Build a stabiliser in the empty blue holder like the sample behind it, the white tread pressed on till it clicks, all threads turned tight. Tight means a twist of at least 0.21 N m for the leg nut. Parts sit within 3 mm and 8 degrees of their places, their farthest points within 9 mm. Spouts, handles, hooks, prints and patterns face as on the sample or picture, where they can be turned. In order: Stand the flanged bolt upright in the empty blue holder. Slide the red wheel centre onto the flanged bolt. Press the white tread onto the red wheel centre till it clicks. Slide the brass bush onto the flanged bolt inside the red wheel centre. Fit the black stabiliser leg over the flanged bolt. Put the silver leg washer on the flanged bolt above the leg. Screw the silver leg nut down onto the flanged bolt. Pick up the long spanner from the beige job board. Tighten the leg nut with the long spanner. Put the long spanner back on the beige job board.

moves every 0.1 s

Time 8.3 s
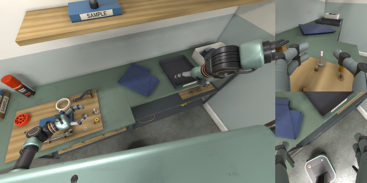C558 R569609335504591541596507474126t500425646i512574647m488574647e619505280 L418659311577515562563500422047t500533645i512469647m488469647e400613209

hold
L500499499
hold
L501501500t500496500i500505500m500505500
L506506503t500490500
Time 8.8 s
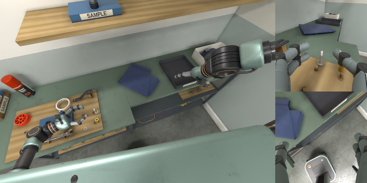C558 R569609335504591541596507474126t500425646i512574647m488574647e619505280 L418659311577515562563500422043t500531645i512471647m488471647e400613209

L511511506t500495500i500505500m500505500
L515516508t500495500i500505500m500505500
L516518509t500497499i500503499m500503499
L516518510t500485496i500511497m500511497
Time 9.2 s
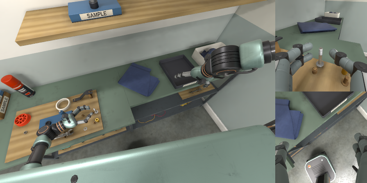C558 R569609335504591541596507474126t500425646i512574647m488574647e619505280 L424666315577515562563500422031t500524645i512476646m488476646e406617214

L514516509500500501500t500496499i500504499m500504499
L510513507t500488496i500510497m500510497
L507509505t500506503i500497502m500497502
L503504502t500507503i500496502m500496502
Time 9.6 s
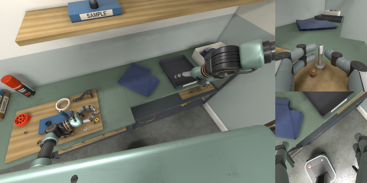C558 R569609335504591541596507474126t500425646i512574647m488574647e619505279 L428671318577516562563500422019t500517644i512482645m488482645e411620220

L501501500t500508503
hold
L500499499
Lt500495500i500504500m500504500
Li500505500m500505500
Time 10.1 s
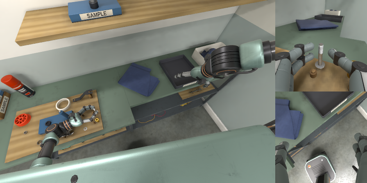C558 R569609335504591541596507474126t500425646i512574647m488574647e619505280 L428672318577516562563500422026t500522646i512479647m488479647e411620220

Lt500494500i500505500m500505500
Lt500494500i500505500m500505500
Lt500495500i500505500m500505500
Lt500494500i500505500m500505500
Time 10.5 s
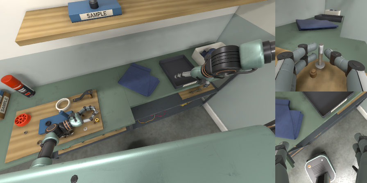C558 R569609335504591541596507474126t500425646i512574647m488574647e619505280 L428672318577516562563500422012t500514646i512485647m488485647e411620220

Lt500494500i500505500m500505500
Lt500494500i500505500m500505500
Lt500498499i500501499m500502499
Lt500495497i500504498m500504498
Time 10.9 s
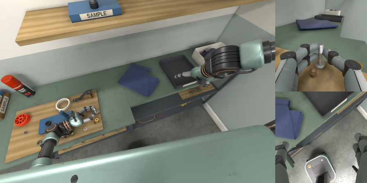C558 R569609335504591541596507474126t500425646i512574647m488574647e619505280 L428672318577516562563500422006t500511647i512488647m488488648e411620220

Lt500492496i500506497m500506497
Lt500491495i500507497m500507497
Lt500491496
hold
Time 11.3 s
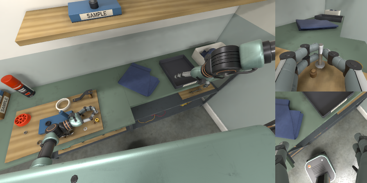C558 R569609335504591541596507474126t500425646i512574647m488574647e619505280 L428672318577516562563500422005t500510645i512488646m488488647e411620220

hold
L500492499
L500485498501500501500
L498479496502498506500
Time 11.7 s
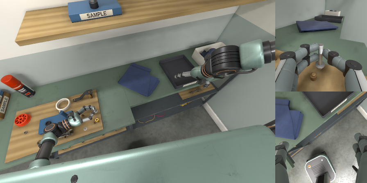C558 R569609335504591541596507474126t500425646i512574647m488574647e619505279 L428669318577516562563501422005t500510645i512489646m488488647e410620218

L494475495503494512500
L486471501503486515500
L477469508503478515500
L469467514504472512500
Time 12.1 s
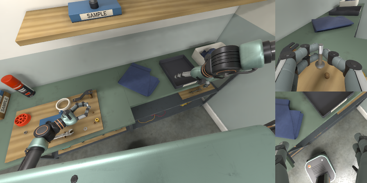C558 R569609335504591541596507474126t500425646i512574647m488574647e619505280 L420656320554529579577519440005t500510645i512489646m488488647e403613202

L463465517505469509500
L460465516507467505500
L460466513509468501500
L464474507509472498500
